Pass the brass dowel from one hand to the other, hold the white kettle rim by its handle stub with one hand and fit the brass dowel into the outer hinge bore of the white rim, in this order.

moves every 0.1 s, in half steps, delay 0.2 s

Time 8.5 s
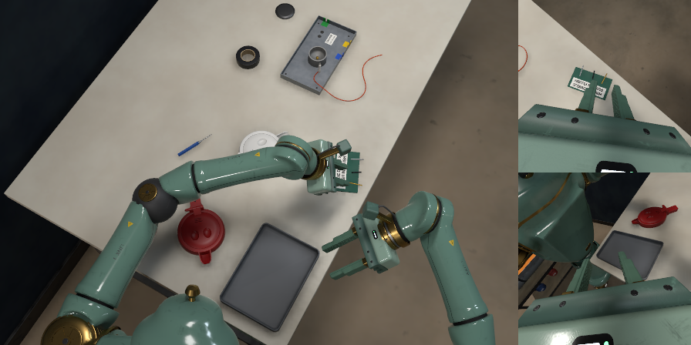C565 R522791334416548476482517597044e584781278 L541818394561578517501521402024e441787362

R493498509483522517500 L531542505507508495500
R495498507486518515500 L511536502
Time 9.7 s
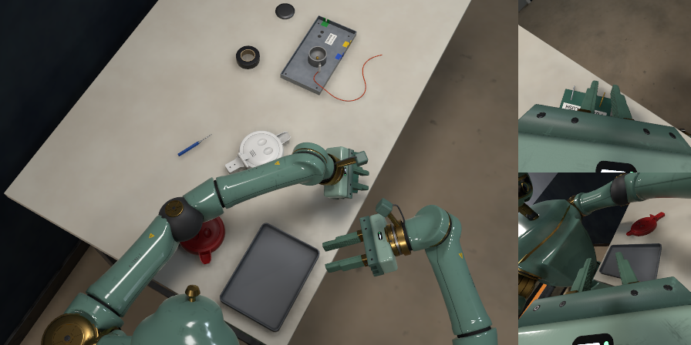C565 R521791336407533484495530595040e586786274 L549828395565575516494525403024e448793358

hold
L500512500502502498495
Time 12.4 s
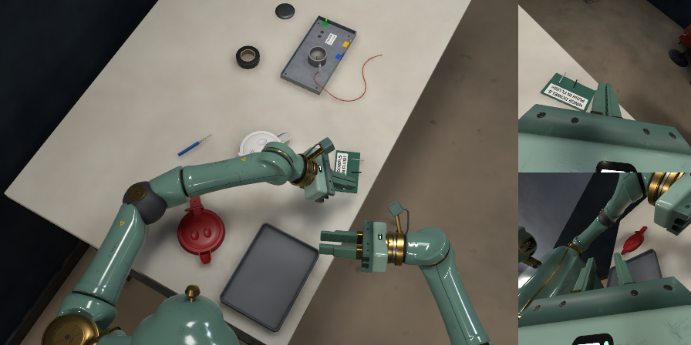C565 R519793346401504515514560579033e588795266 L539816388582557504513488402001e424796369

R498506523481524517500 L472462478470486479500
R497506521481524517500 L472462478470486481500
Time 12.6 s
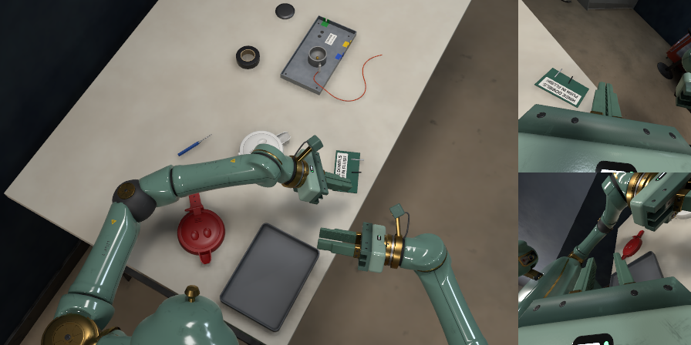C565 R519794349403499523516566573030e588797265 L536812386586551503517476405001e418797370

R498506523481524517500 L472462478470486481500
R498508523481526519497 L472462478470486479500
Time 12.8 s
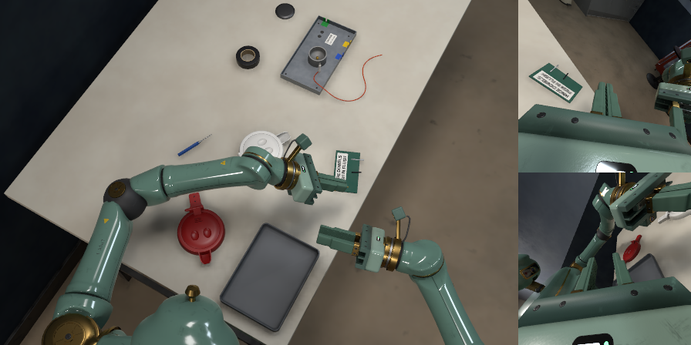C565 R518795352405494532518572567030e589799263 L534808383590544502520464409001e413798371

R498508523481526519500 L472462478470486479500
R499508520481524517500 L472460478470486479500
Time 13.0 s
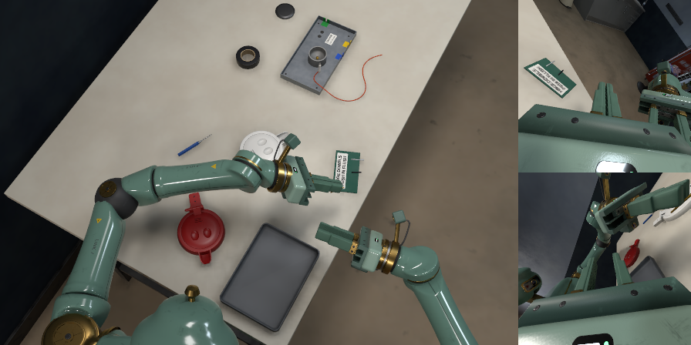C565 R518796354409491540518578559027e589800261 L531804381592538503522453415001e409799371

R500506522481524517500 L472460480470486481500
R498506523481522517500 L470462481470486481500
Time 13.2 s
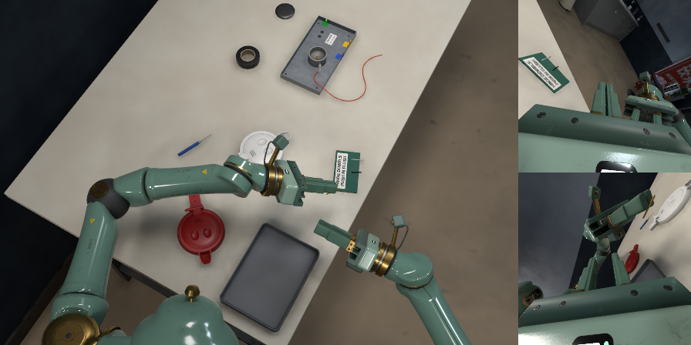C565 R518797357414488549518584552027e589802260 L528800379595531505523442422001e405801371

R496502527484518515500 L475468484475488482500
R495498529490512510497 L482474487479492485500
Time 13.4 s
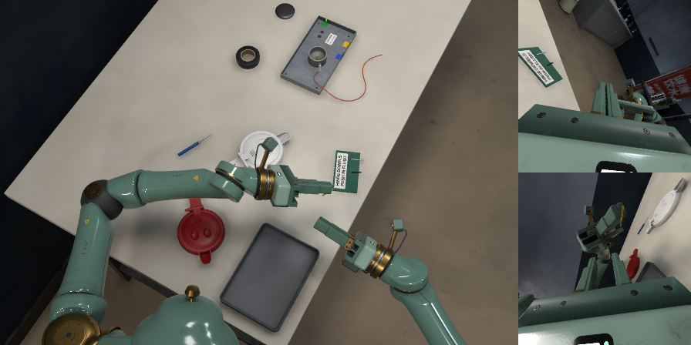C565 R518797359419486558516588544027e589804260 L525796377597525507522432430001e402803371

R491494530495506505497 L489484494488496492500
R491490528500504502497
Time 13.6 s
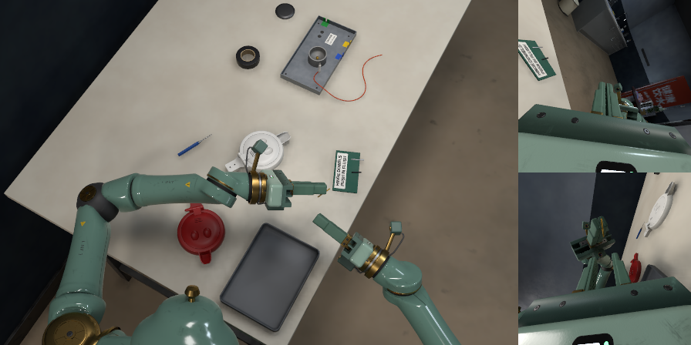C565 R518798362424486563514592538027e588805261 L522793376598519509521425437001e400806371

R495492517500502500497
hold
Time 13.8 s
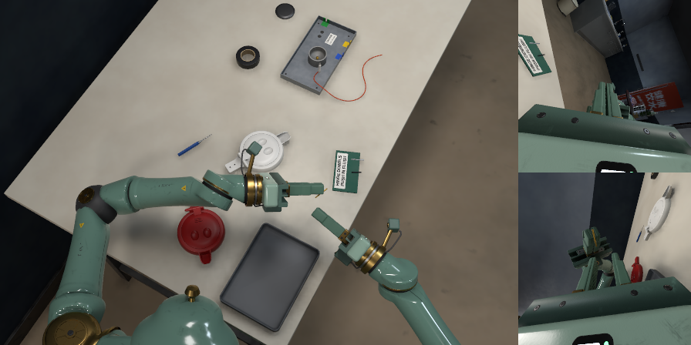C565 R517797366425485564513592536027e587805264 L521792375598517510520422440001e399806371

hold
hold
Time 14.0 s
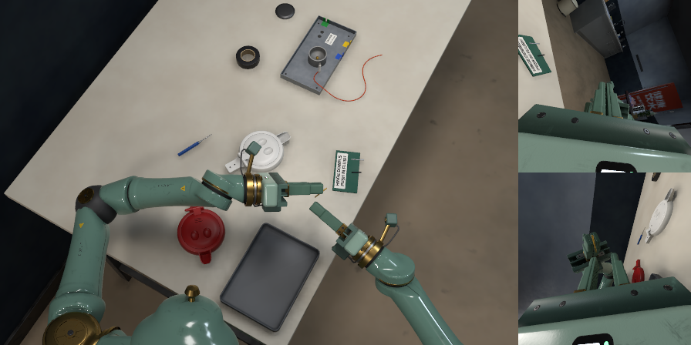C565 R516796367425485565513592536024e587805265 L521792375598517510519423440001e400806371

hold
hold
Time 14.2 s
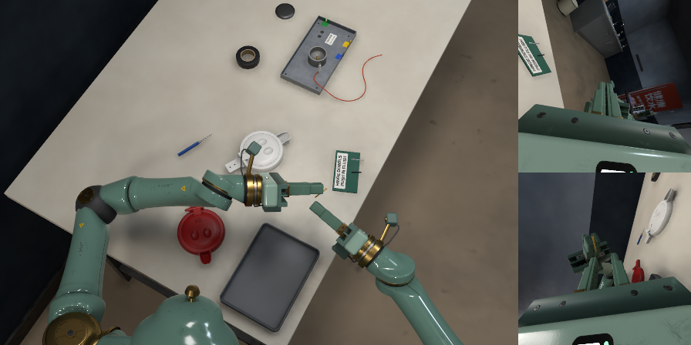C565 R517797367425485565513592536024e587805265 L521792375598517510519423440001e400806371

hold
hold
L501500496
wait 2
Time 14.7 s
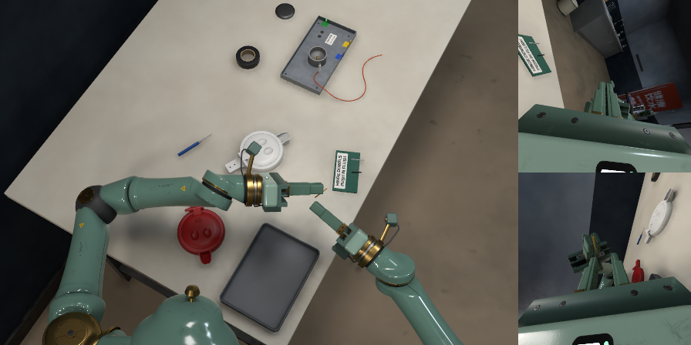C565 R517797367425486565513592536024e587805265 L521792375598517510519423440001e400806370

hold
R498494500505500507500
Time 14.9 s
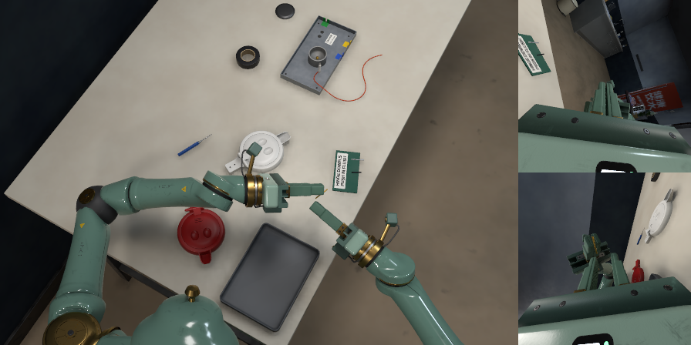C565 R517797367425485565513592536024e587805265 L522792375598517510519423440001e400807370

R496492503511502516500
R497490505516504524500
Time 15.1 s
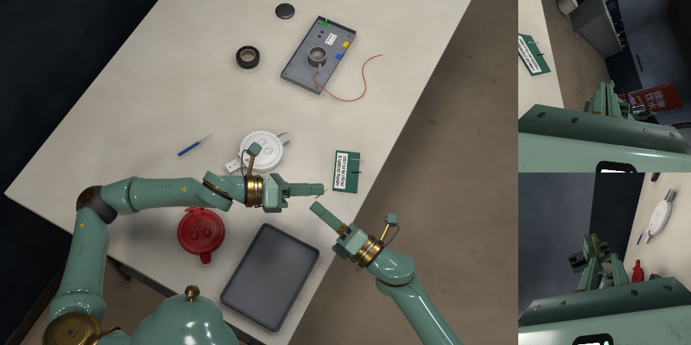C565 R516796367425483564512592537024e587806265 L522792375598517510519423440001e400807370

R499486506519504527497e475572508
R501486506519504529500
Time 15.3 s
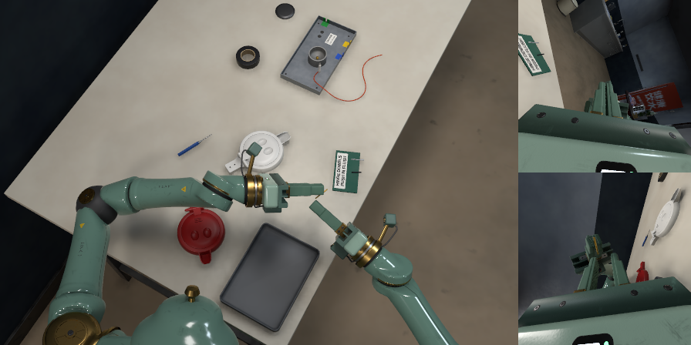C565 R516795368428474564505591542024e585813266 L522792375598517510520423440001e400807370

R501486504517504530493
R500490502515504526500
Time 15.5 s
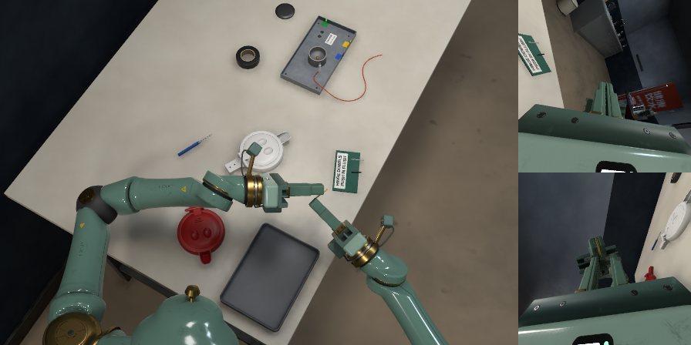C565 R517794369432462563496587548021e582820267 L522792375598517510520423440001e400807371

R500492502511502518500
R500494500508502511500
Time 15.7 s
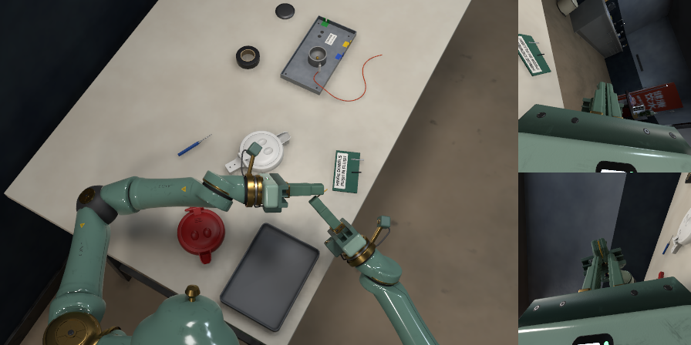C565 R517793369437453562488584553014e578827268 L522792375598517510519423440001e400807371

hold
hold
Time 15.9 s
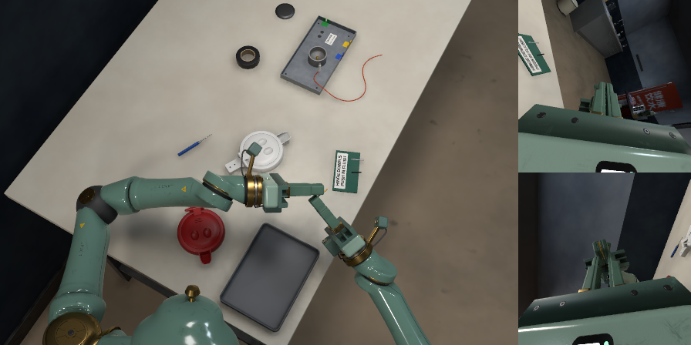C565 R517792369440448561485582555014e576830268 L522792375598517510519423440001e400807371

R498500500500500500495
hold
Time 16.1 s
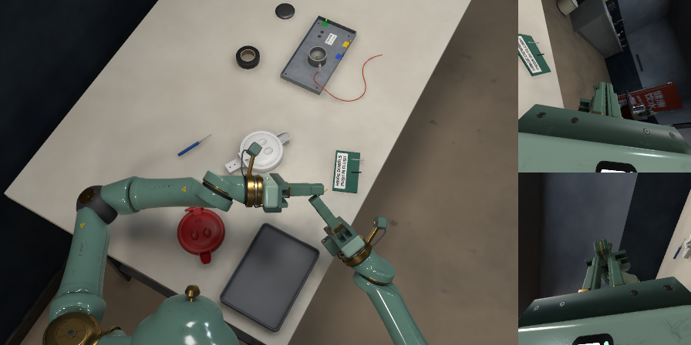C565 R517792369440447560485582556014e576831268 L522792375598517510519423440001e400807371

hold
R500498498
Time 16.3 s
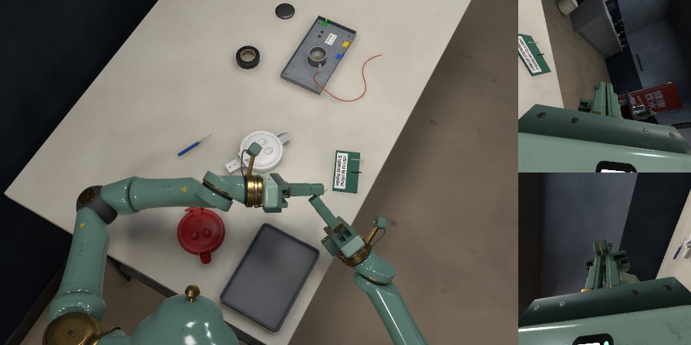C565 R517793369440448560485582556008e576831269 L522792375598517510519423440001e400807371

R500498498500500500492
hold
hold
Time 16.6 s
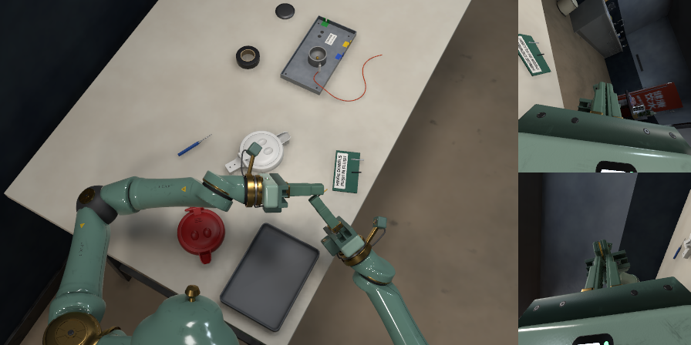C565 R517792369440447560485582556001e576831269 L522792375598517510520423440001e400807371

hold
L498498498500500500515
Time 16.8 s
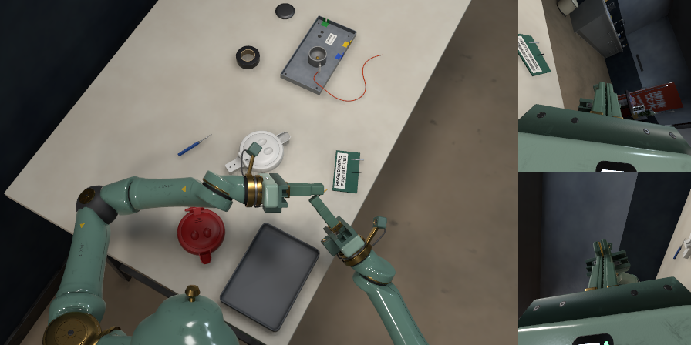C565 R517792369440447560485582556001e576831269 L522792375598517510520423440001e400807371

hold
hold
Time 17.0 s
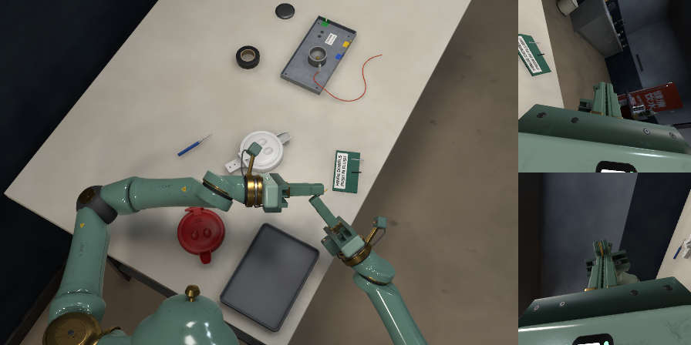C565 R517792369440447560485582556001e576831269 L521792375598517510520423440016e400807371

hold
R495500495500500498500 L501496506
R486502488 L501494516501500504500
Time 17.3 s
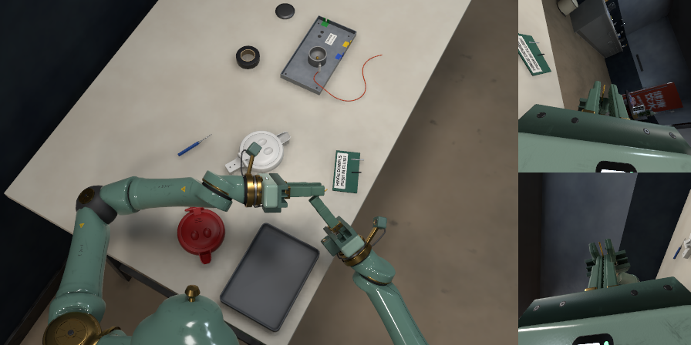C565 R517792369440448561485582556001e576831269 L521792375598517510520423440016e400807371

R484500491503502491500 L490500524504502513500
R492490501509506480500 L470512529506506525500
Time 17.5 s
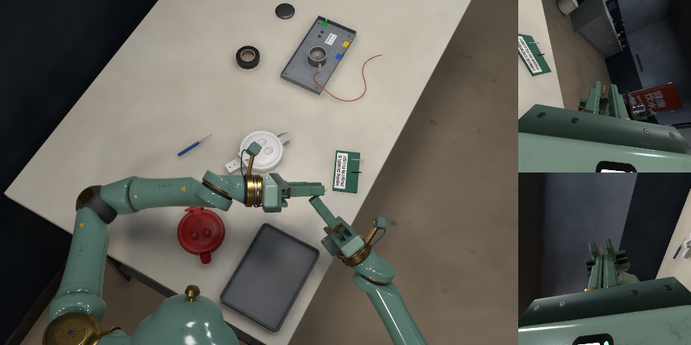C565 R516793369440448561485582556001e576831268 L522792376598517510520423440016e400805371

R502484510511510472500 L457522532507508531500
R504484513511510468500 L451526533508508535500e472450501
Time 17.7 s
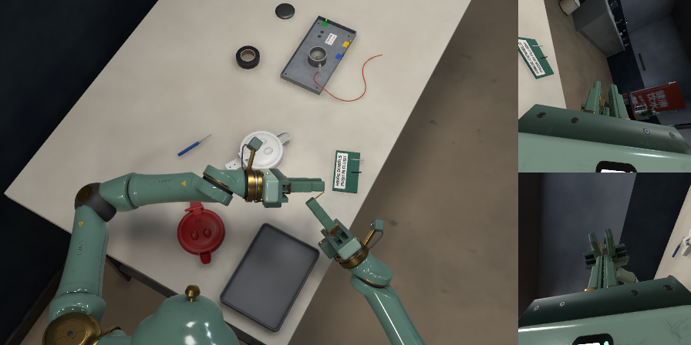C565 R515793368438450561489581557001e577830268 L520792379597523509524425438016e397800372

R507482515511510468500 L450526531508508535500e480456499
R507482515511510468500 L452526528508508535500
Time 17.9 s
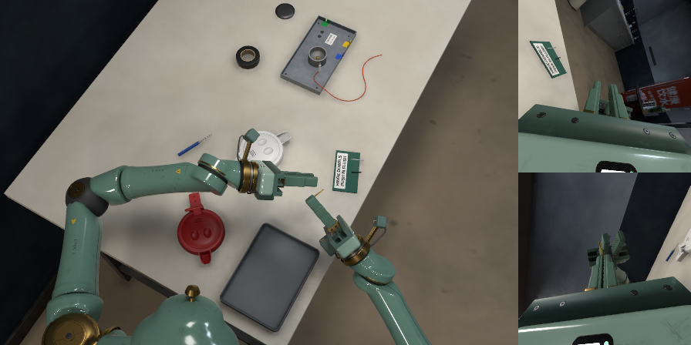C565 R515791370436454561501580561001e578826270 L515795383594535507531430436016e394795372

R507486515511510468500 L452528528508508535500
R507486515513510467500 L450528531508508535500
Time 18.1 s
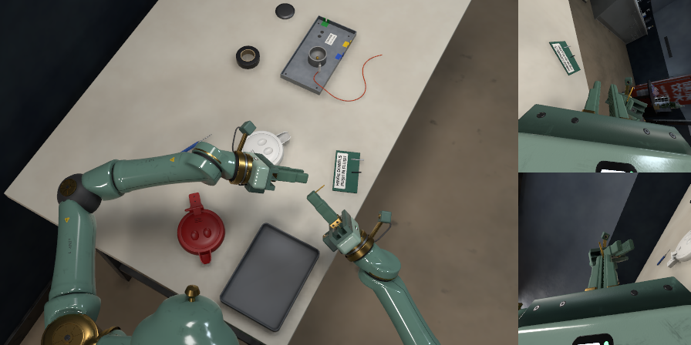C565 R516789371433459562512576564001e580821271 L510798386589546505537436433016e392791371

R506488513513508467500 L450528529508508535504
R506492511513508467500 L450530529508508535500
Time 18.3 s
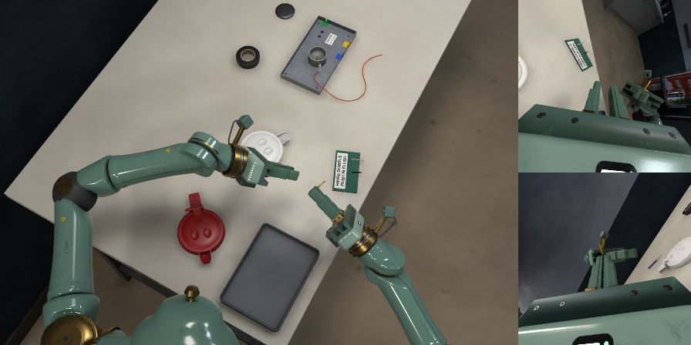C565 R516788373430465563523571566001e582816272 L505801389582557504543443430016e392789371

R506498511513506467500 L450530529508506535504
R504502510513506467500 L450530527508506537500
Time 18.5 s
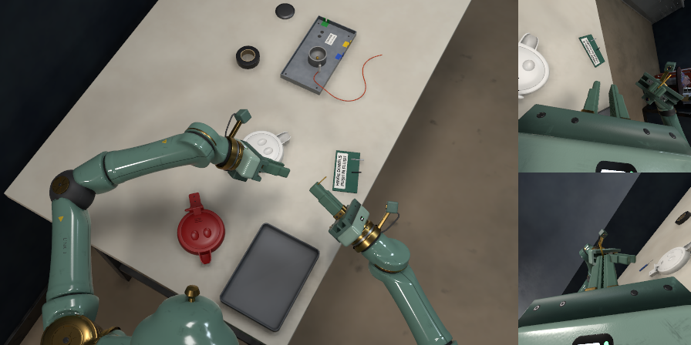C565 R517787375428470563534564569001e583812273 L499804392574567503547451427020e392786371

R503504508513506467500 L450532527508508537505
R503506506513504467500 L449534525508508535500
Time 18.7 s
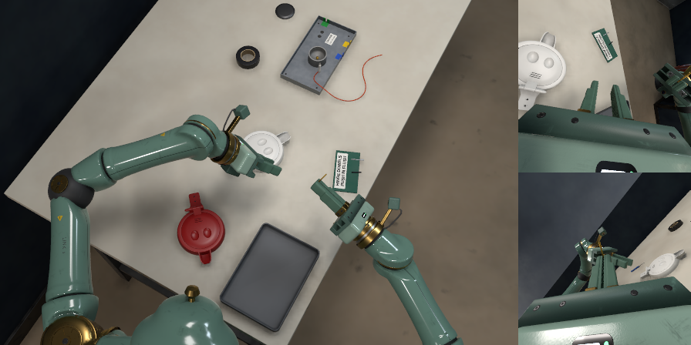C565 R518787376427476564543556571001e584809273 L494808395565576504551459424024e392784371

R501510506513502467500 L447534525508508535506
R501514504513502467500 L447534525508508535500
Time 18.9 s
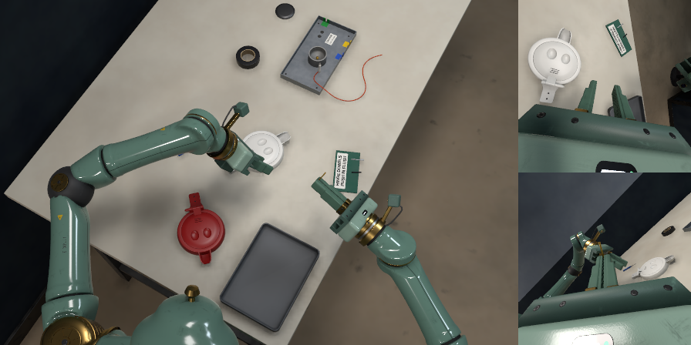C565 R518788377426481564551547572001e584805274 L488811398555584504553468422029e393782371

R501516504515502467500 L449534525508508535506
R501518504515500467500 L449534525508506535500
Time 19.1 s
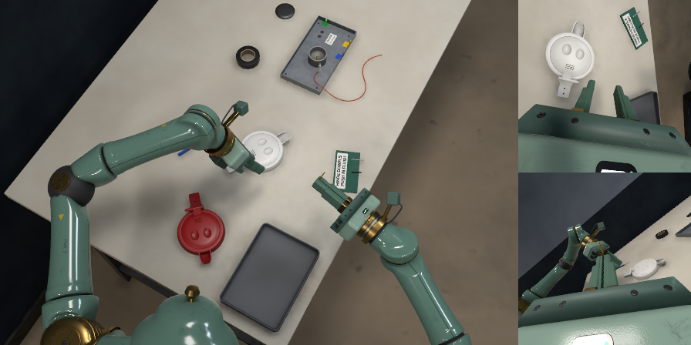C565 R518789378424487564556537574001e585803274 L482815401544590505555477419035e394781371

R498520502513500467500 L451536524508506533505
R500520502513500467500 L457538521507506529500
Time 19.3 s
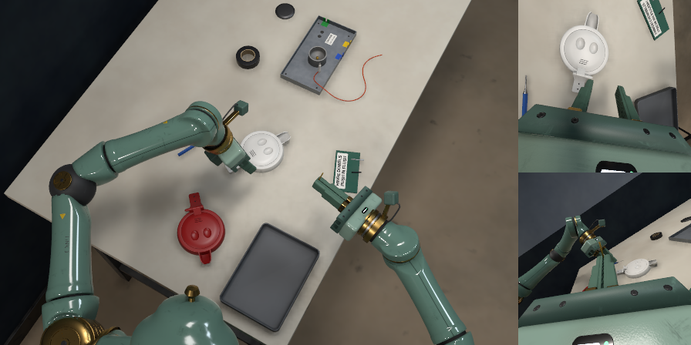C565 R518791378424493564561526575001e585801275 L477819403533594506554486417041e395780371

R500518502513500469500 L470540513506504521500
R500516502512500474500 L485538507
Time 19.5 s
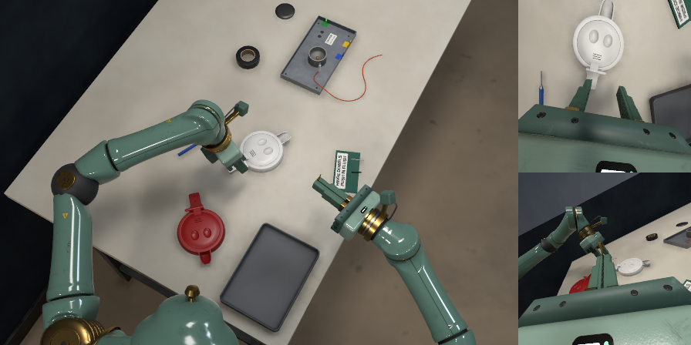C565 R518793379423499564563515576001e585799275 L472823406521597508554495416046e396780371

R500510500507500483500 L494528501501502504500
L498514498
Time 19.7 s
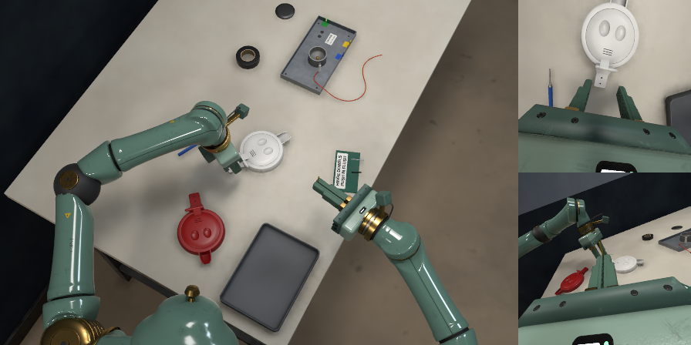C565 R518795379423504564564504577001e585797275 L469827407515598509553500415046e397781371

hold
hold
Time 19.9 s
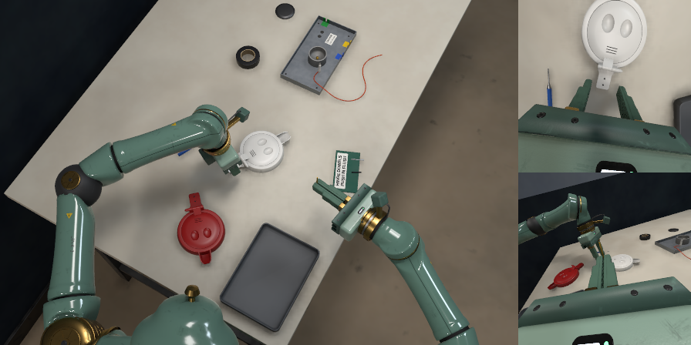C565 R518796379424507564564499577001e585796275 L469830408514599509552500415046e397782372

hold
L500512502500498498500
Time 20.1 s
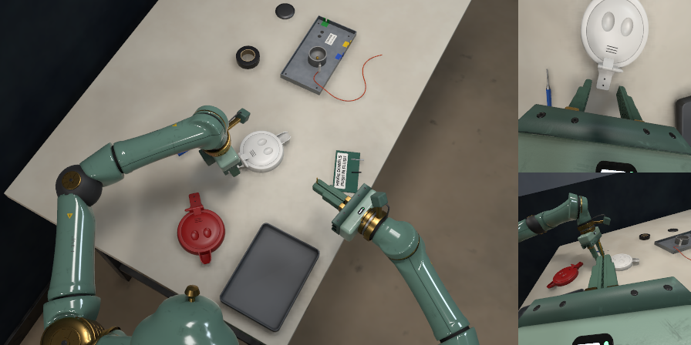C565 R518796379424507564564499577001e585796275 L469830408514599509552500415046e397782372

L500524502502498498496
L498528502
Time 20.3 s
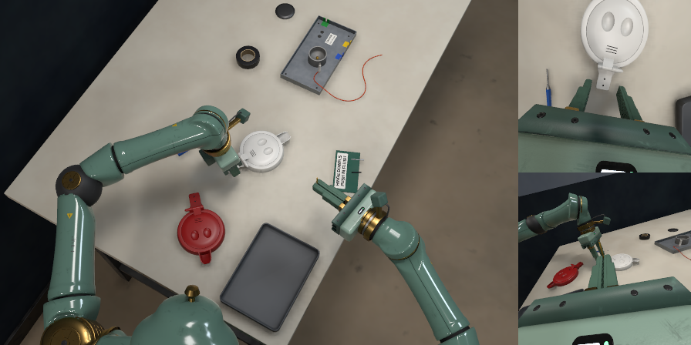C565 R518796379424507564564499577001e585796275 L469831408515599509552500415046e397783372

L500520500
L500510498
